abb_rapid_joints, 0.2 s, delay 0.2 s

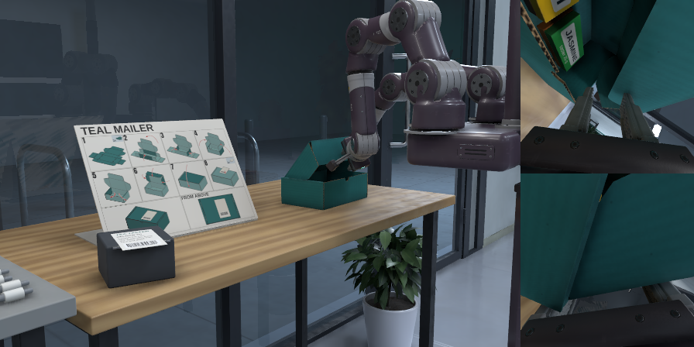R joints 10 80 6 59 -104 -88 92, 550 -59 888, -1 99 -17, -53 14 84, 85. L joints -19 25 59 103 -27 -78 -75, 423 -40 910, 65 -69 -32, 44 0 90, 41. Torso joints 706. Base. Camera -424 1322 1102, 66 -74 -14, -75 -66 -1
T_ROB_R: MoveAbsJ [10.3,80.5,5.8,59.4,-104.2,-87.9,91.7], vmax, fine, tool0;
T_ROB_R: g_MoveTo 84.5;
T_ROB_L: MoveAbsJ [-18.7,25.1,59.1,102.9,-27.3,-78.1,-74.5], vmax, fine, tool0;
T_ROB_L: g_MoveTo 40.8;
Set_torso [705.6];
Set_base [0.0,0.0,0.0];

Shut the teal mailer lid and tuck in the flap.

T_ROB_R: MoveAbsJ [10.4,80.1,6.3,59.7,-104.5,-87.9,88.5], vmax, fine, tool0;
T_ROB_R: g_MoveTo 84.4;
T_ROB_L: MoveAbsJ [-18.3,23.9,56.2,104.8,-29.5,-71.2,-68.6], vmax, fine, tool0;
T_ROB_L: g_MoveTo 25.7;
